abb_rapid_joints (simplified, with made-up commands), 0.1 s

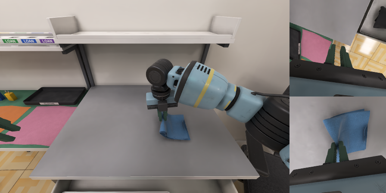R joints 121 13 -80 73 79 -104 59, 598 -76 175, 0 -13 -99, 0 -99 13, 9. L joints 134 79 -71 132 96 -93 -33, 428 334 297, 34 -8 -94, -94 -7 -33, 15. Torso joints 267. Base. Head 0 36. Camera 243 0 542, 81 0 -59, 0 -100 0
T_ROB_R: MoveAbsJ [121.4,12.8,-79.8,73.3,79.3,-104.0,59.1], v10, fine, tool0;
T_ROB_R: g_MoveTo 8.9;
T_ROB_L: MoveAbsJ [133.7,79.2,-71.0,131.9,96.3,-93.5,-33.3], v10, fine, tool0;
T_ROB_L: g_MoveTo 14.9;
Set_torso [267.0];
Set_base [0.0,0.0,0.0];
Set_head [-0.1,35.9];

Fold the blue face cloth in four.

T_ROB_R: MoveAbsJ [125.6,14.2,-83.2,74.2,83.6,-103.8,59.3], v200, fine, tool0;
T_ROB_R: g_MoveTo 5.1;
T_ROB_L: MoveAbsJ [133.8,79.2,-70.9,131.9,96.4,-93.6,-33.3], v10, fine, tool0;
Set_torso [266.1];
Set_head [-0.1,36.1];
